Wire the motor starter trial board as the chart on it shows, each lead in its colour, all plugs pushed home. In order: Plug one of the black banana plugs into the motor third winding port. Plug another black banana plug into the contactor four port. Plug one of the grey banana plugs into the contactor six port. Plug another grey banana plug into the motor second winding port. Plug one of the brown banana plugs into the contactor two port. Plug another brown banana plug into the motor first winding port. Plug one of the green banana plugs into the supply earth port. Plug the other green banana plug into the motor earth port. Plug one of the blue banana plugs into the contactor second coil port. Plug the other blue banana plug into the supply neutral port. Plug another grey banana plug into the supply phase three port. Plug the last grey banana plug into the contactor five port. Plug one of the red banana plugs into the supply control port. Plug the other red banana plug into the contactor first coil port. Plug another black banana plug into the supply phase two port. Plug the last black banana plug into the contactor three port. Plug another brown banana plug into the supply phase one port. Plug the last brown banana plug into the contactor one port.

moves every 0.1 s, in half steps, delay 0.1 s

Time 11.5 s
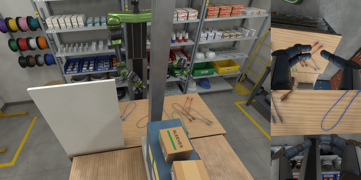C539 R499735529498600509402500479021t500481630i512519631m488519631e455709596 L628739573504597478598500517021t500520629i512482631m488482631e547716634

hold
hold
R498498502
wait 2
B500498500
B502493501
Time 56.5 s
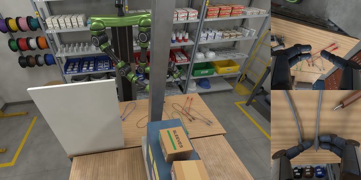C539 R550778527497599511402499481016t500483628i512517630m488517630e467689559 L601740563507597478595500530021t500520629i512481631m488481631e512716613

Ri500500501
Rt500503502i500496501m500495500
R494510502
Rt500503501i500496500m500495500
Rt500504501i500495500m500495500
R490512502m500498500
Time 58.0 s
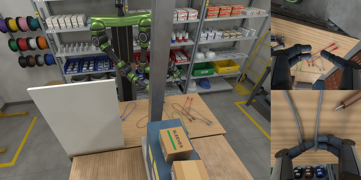C539 R550779527497599511402499481005t500489627i512510629m488511630e467688559 L601740563506597478595500530021t500520629i512481631m488481631e512716613

R492480502
R492458502
R492428502496496498500
R488408502488490498500
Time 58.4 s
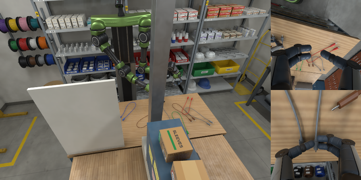C539 R550775527496599511402499481004t500489627i512510630m488511630e465691560 L601740562506597478595500530021t500520629i512481631m488481631e512716613

R482394503478480499500
R478386499468474499500
R474378497460468501500
R470372495454464502500
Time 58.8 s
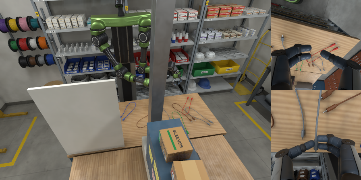C539 R547757526497600497405497470004t500489627i512510630m488511630e458698565 L601740563506597478595500530021t500520629i512481631m488481631e512716613

R466362493450460504500
R460356491448456506500
R450352488446454508500
R437352482444452510500
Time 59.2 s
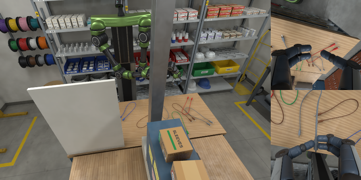C539 R542734524500595469414484451004t500489627i512510630m488511630e453703571 L601740563506597478595500530021t500520629i512481631m488481631e512716613

R421358477444450512500
R409364471442452510500
R399372466440454504500
R393380464434456498500
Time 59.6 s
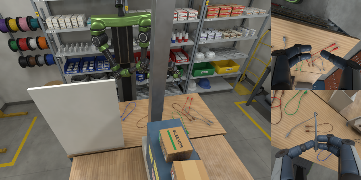C539 R529710519509580441431462438004t500489627i512510630m488511630e448706574 L601740563506597478595500530021t500520629i512481631m488481631e512716613

R384392458428458495500
R374408455422460493500
R364426447416464497500
R356440443408468503500
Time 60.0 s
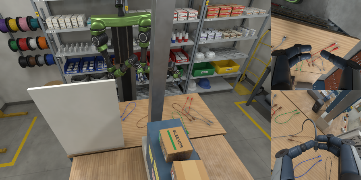C539 R510692511529550418444439443004t500489627i512510630m488511631e434712579 L601740563506597478595501530021t500520629i512481631m488481631e512716613

R352450439404474514500
R350460439403480528500
R350478437410484547500
R350496435420488565500
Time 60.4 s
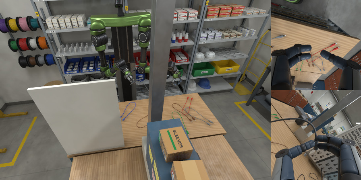C539 R486683500541506409458412476004t500489627i512510630m488511631e409716594 L601740563506597478595500530021t500520629i512481631m488481631e512716613

R349512433435490582500
R349522429449492592500
R349532429466492599500
R351542427484490603500
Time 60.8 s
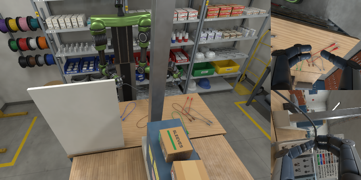C539 R461684489549493413504401510004t500489627i512510630m488511631e403715607 L601740563506597478595500530021t500520629i512481631m488481631e512716613

R357554427504484602500
R365564427524480597500
R369576427539476589500
R373584429551474580500
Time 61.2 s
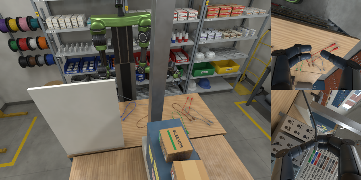C539 R438694478553525419556418512004t500489627i512510630m488511631e409716597 L601740563506597478595500530021t500520629i512481631m488481631e512716613

R377590428559470568500
R381594430562466560500
R391602432560464552500
R402610436554462546500
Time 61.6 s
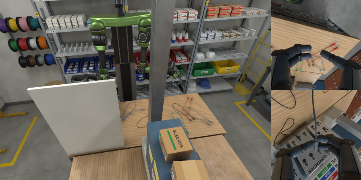C539 R418711466548568444583444502004t500489627i512510630m488511631e409713571 L601740563507597478595500530021t500520629i512481631m488481631e512716613

R412618439546462540500
R418622441539462539500
R426620445533462535500
R434612444529464533500
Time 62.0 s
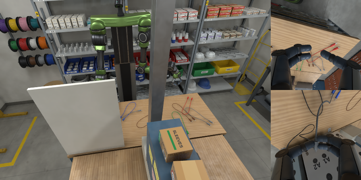C539 R402731456539589475592463510004t500489627i512510630m488511631e406707554 L601740563507597478595500530021t500520629i512481631m488481631e512716613

R450592440521470525500
R468572435515478519500
R487546430508488512500
R499528430
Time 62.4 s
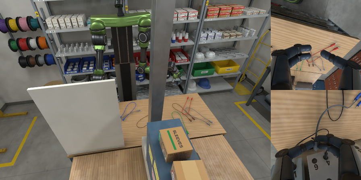C539 R394747446529595493594473521004t500489627i512510630m488511631e404700541 L601740563507597478595500530021t500520629i512481631m488481631e512716613

R506514442
R507506460
R505502478
hold
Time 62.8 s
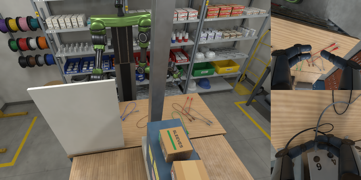C539 R394750437527596495594474522004t500489627i512510630m488511631e404691530 L601740563507597478595500530021t500520629i512481631m488481631e512716613

hold
hold
hold
hold
R504500488498494502500
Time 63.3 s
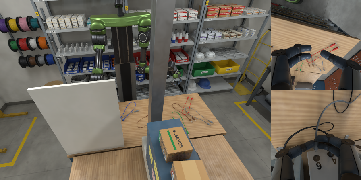C539 R395750436527596494594475522004t500489627i512510630m488511631e404690529 L601740563507597478595500530021t500520629i512481631m488481631e512716613

R505502476498488502500
R507500468498488502500
R507498468
R505498474
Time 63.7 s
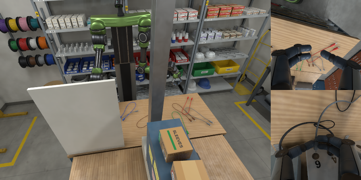C539 R396750432527596495593476527004t500489627i512510630m488511631e404687526 L601740563507597478595500530021t500520629i512481631m488481631e512716613

R503498480
R501496484
R501496486
hold
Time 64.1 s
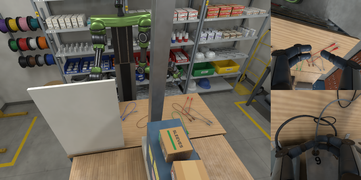C539 R396750428526596495593476528004t500489627i512510630m488511631e404683522 L601740563507597478595500530021t500520629i512481631m488481631e512716613

hold
hold
hold
R502496492t500511494i500491495m500490494
R503494486
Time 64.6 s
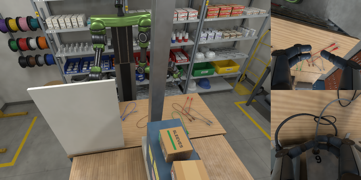C539 R396750427526596495593476528004t500489627i512510630m488511631e404681520 L601740563507597478595500530021t500520629i512481631m488481631e512716613

R503494482
R505494480
R505494480m500489494
R505494478
